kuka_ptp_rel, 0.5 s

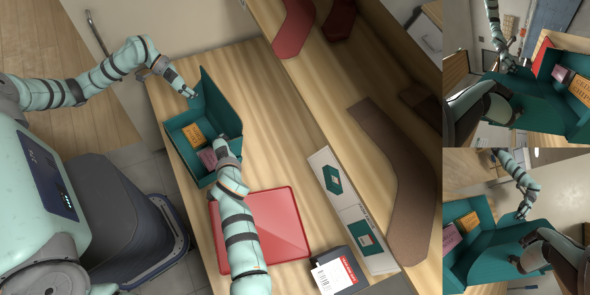R joints 72 62 -85 113 37 -12 19, 478 -65 196, 54 25 -80, 4 94 33, 0, tips 14 36 101, 17 45 104, 4 45 103. L joints 21 28 -4 110 95 -82 -44, 480 148 196, 54 -27 -80, -2 94 -33, 0, tips 14 -38 101, 17 -47 104, 4 -47 103. Torso joints 348. Base. Camera 281 -315 912, 23 33 -92, 85 -53 2

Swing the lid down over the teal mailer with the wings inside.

R: PTP_REL {A1 -13.37, A2 0.04, A3 11.15, A4 4.79, A5 -10.77, A6 -5.46, A7 -0.86}
L: PTP_REL {A1 -6.77, A2 -3.61, A3 2.63, A4 5.04, A5 -3.48, A6 3.17, A7 -9.47}
